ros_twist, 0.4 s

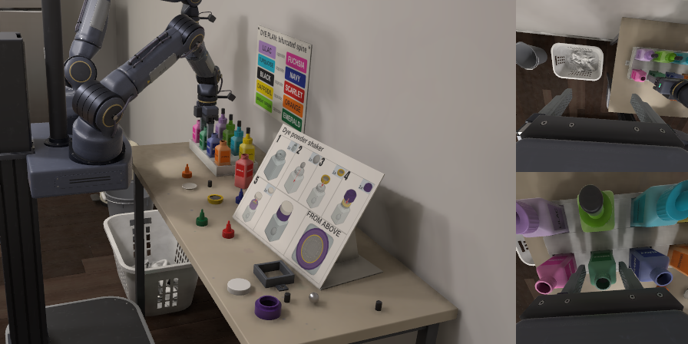R 484 110 916, 0 0 -100, 0 -100 0, 61. L 494 359 1153, 0 0 -100, 0 -100 0, 110. Base. Camera -199 -1847 1582, 39 85 -36, 92 -39 6

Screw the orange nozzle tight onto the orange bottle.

right_twist: {linear: {x: -0.022, y: -0.032, z: 0.149}, angular: {x: 0.00, y: 0.00, z: 0.34}}
right_gripper: {position: 0.052}
left_twist: {linear: {x: 0.000, y: 0.000, z: 0.000}, angular: {x: 0.00, y: 0.00, z: 0.00}}
left_gripper: {position: 0.110}
cmd_vel: {linear: {x: 0.000, y: 0.000}, angular: {z: 0.000}}
